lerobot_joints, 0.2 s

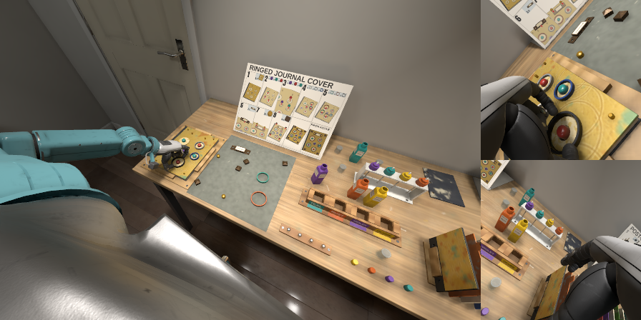R joints 18 53 -3 140 45 -97 39, 400 -304 229, 0 0 -100, 100 0 0, 96, tips 15 -12 123, 21 106 124, 4 106 125. L joints -43 74 14 101 61 -22 13, 351 503 24, 0 0 -100, -100 5 0, 29, tips 17 -18 107, 16 -79 108, 6 -45 63. Torso joints 350. Base. Head 34 51. Camera 117 43 598, 52 35 -78, 56 -83 0
{"right_j1.pos": 18.3, "right_j2.pos": 53.1, "right_j3.pos": -3.3, "right_j4.pos": 139.5, "right_j5.pos": 45.4, "right_j6.pos": -97.3, "right_j7.pos": 39.4, "right_grip.pos": 100, "right_thumb_x.pos": 15.0, "right_thumb_y.pos": -12.0, "right_thumb_z.pos": 123.1, "right_index_x.pos": 21.2, "right_index_y.pos": 105.6, "right_index_z.pos": 124.3, "right_middle_x.pos": 4.0, "right_middle_y.pos": 106.3, "right_middle_z.pos": 125.3, "left_j1.pos": -43.0, "left_j2.pos": 73.8, "left_j3.pos": 13.6, "left_j4.pos": 101.5, "left_j5.pos": 60.6, "left_j6.pos": -21.5, "left_j7.pos": 13.1, "left_grip.pos": 31, "left_thumb_x.pos": 17.1, "left_thumb_y.pos": -17.6, "left_thumb_z.pos": 107.5, "left_index_x.pos": 16.3, "left_index_y.pos": -78.6, "left_index_z.pos": 108.1, "left_middle_x.pos": 6.4, "left_middle_y.pos": -45.5, "left_middle_z.pos": 63.1, "t1.pos": 349.7, "forward.pos": 0.0, "left.pos": 0.0, "turn_left.pos": 0.0, "pan.pos": 34.1, "tilt.pos": 51.0}

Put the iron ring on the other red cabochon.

{"right_j1.pos": 18.4, "right_j2.pos": 53.0, "right_j3.pos": -3.3, "right_j4.pos": 139.5, "right_j5.pos": 45.3, "right_j6.pos": -97.3, "right_j7.pos": 39.4, "right_grip.pos": 100, "right_thumb_x.pos": 15.0, "right_thumb_y.pos": -12.0, "right_thumb_z.pos": 123.1, "right_index_x.pos": 21.2, "right_index_y.pos": 105.6, "right_index_z.pos": 124.3, "right_middle_x.pos": 4.0, "right_middle_y.pos": 106.3, "right_middle_z.pos": 125.3, "left_j1.pos": -41.7, "left_j2.pos": 73.8, "left_j3.pos": 12.0, "left_j4.pos": 101.0, "left_j5.pos": 60.1, "left_j6.pos": -21.1, "left_j7.pos": 13.4, "left_grip.pos": 16, "left_thumb_x.pos": 17.1, "left_thumb_y.pos": -18.5, "left_thumb_z.pos": 107.0, "left_index_x.pos": 16.8, "left_index_y.pos": -77.1, "left_index_z.pos": 108.1, "left_middle_x.pos": 6.4, "left_middle_y.pos": -45.0, "left_middle_z.pos": 63.4, "t1.pos": 349.7, "forward.pos": 0.0, "left.pos": 0.0, "turn_left.pos": 0.0, "pan.pos": 34.0, "tilt.pos": 51.0}
